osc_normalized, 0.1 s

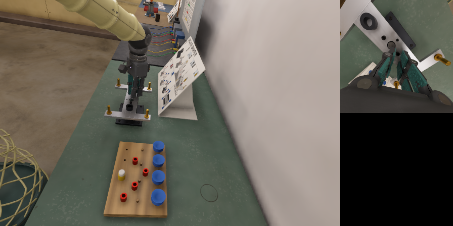R 776 72 958, -1 0 -100, -46 89 0, 16. Camera 762 -584 1390, 21 75 -62, 98 -13 17

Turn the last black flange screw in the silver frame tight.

[-0.014, 0.017, -0.001, -0.007, -0.004, 0.354, 0.72]
